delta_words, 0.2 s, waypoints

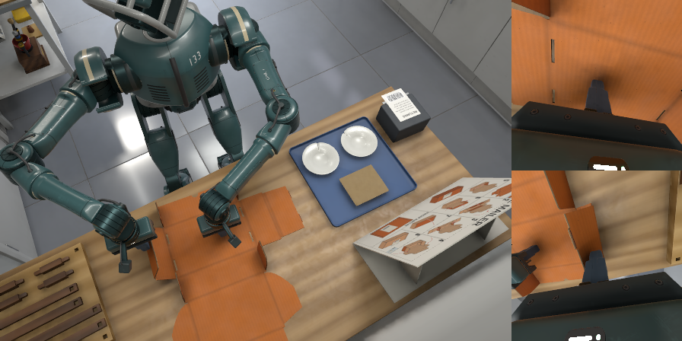R -323 1001 296, 6 100 3, -93 6 -37, 0. L -130 1106 366, -1 100 0, -93 -1 -36, 0. Base. Camera 1121, -3 89 46, 100 3 0

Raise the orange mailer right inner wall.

R left 17 up 24 near 9 tipaway 0 L down 10 tipaway 0 open 1 B500500500
